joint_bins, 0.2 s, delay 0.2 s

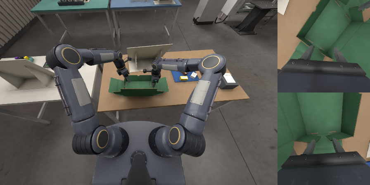R joints 14 59 34 86 -59 60 -45, 531 -131 93, 0 0 -100, 100 1 0, 60. L joints 1 50 13 80 -18 58 -35, 534 101 147, -10 -23 -97, -81 -55 21, 70. Torso joints 578. Base. Head 0 60. Camera 40 0 775, 50 0 -87, 0 -100 0

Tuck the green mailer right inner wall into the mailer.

128 128 128 128 128 128 128 139 138 126 116 119 140 143 154 124 128 128 128 128 128 128
